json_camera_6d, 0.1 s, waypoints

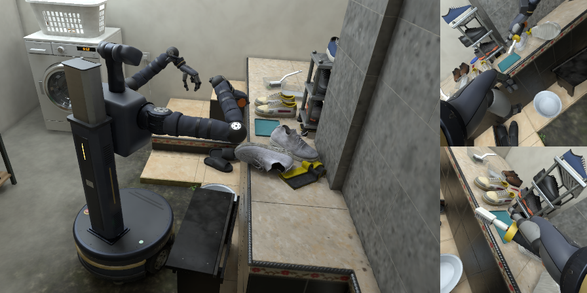R 99 -199 1719, 13 79 59, 83 -42 38, 0, tips 65 96 79, 22 51 88, 5 47 83, -12 44 78, -29 46 70. L -163 -330 1858, 4 93 37, -96 -7 27, 34, tips 15 -22 124, 24 -71 126, 7 -71 125, -10 -40 66, -21 -39 60. Base. Camera 1564, 6 -85 -53
{"right": {"position": [0.099, -0.199, 1.719], "rotation": [-0.549, -0.442, 0.710, 0.826, -0.419, 0.378], "gripper": 0.000, "thumb": [0.065, 0.096, 0.079], "index": [0.022, 0.051, 0.088], "middle": [0.005, 0.047, 0.083], "ring": [-0.012, 0.044, 0.078], "little": [-0.029, 0.046, 0.070]}, "left": {"position": [-0.163, -0.330, 1.858], "rotation": [-0.278, 0.365, -0.889, -0.960, -0.065, 0.273], "gripper": 0.034, "thumb": [0.015, -0.022, 0.124], "index": [0.024, -0.071, 0.126], "middle": [0.007, -0.071, 0.125], "ring": [-0.010, -0.040, 0.066], "little": [-0.021, -0.039, 0.060]}, "base": [0.000, 0.000, 0.000]}

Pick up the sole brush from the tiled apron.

{"right": {"position": [0.100, -0.199, 1.719], "rotation": [-0.549, -0.441, 0.710, 0.826, -0.418, 0.378], "gripper": 0.000, "thumb": [0.064, 0.095, 0.080], "index": [0.022, 0.050, 0.085], "middle": [0.005, 0.046, 0.077], "ring": [-0.012, 0.044, 0.073], "little": [-0.029, 0.046, 0.069]}, "left": {"position": [-0.162, -0.331, 1.859], "rotation": [-0.278, 0.364, -0.889, -0.960, -0.065, 0.273], "gripper": 0.034, "thumb": [0.015, -0.023, 0.124], "index": [0.023, -0.071, 0.126], "middle": [0.007, -0.071, 0.125], "ring": [-0.010, -0.040, 0.066], "little": [-0.022, -0.040, 0.059]}, "base": [-0.002, 0.000, -0.003]}
